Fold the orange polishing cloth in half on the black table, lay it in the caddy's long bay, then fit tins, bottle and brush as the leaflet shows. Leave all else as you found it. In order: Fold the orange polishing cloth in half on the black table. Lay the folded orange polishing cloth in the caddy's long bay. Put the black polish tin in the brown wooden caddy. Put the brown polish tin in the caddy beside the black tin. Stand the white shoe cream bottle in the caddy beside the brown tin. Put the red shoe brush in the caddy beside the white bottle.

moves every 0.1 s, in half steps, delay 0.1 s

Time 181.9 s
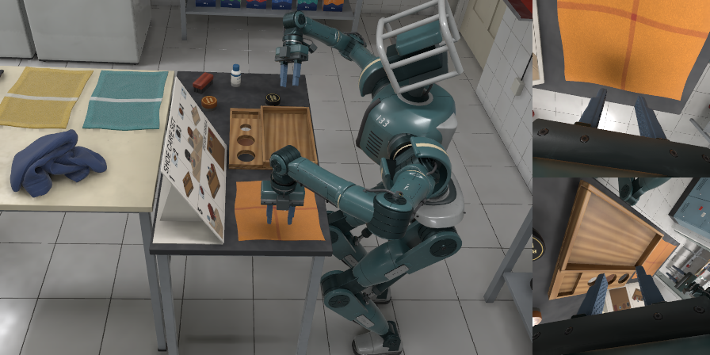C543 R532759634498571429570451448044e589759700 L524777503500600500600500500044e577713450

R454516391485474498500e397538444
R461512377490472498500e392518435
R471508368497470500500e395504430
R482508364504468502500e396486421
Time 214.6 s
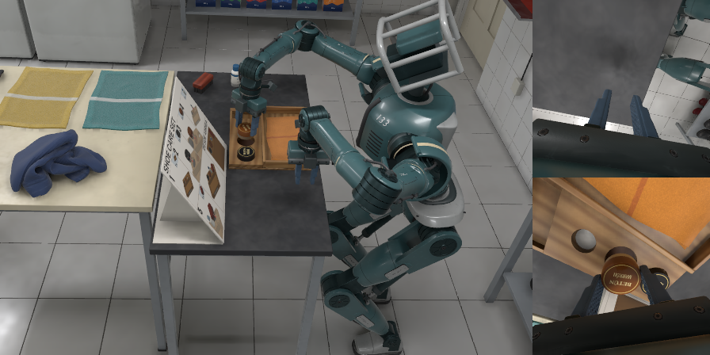C543 R500777602493599493574500433055e547725668 L541764529500600500600500504030e570704460

R500502500
R500514500500500500497
R501526502500500500497
R501528502
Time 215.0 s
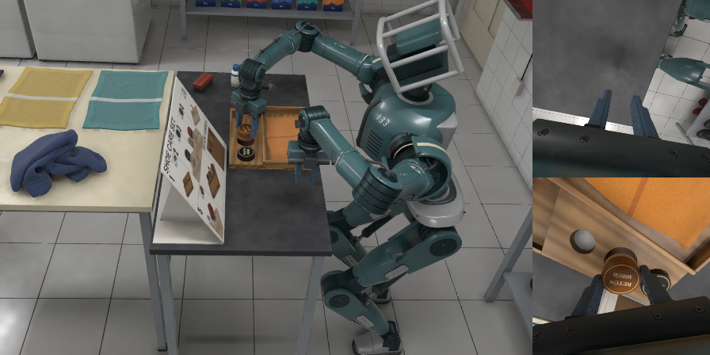C543 R500780602493599493574500433055e546727668 L541764529500600500600500504030e570704460

R500524500
R500526500500500500497
R500524500500500500497
R500514500500500500497
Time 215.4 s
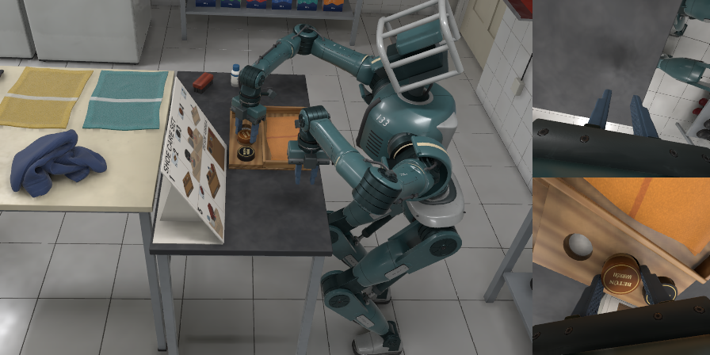C543 R500786602493599492574500433055e546729669 L541764529500600500600500504030e570704460

R500504500500500500497
R500500500500500500497
R500500500500500500497
R500500500500500500511
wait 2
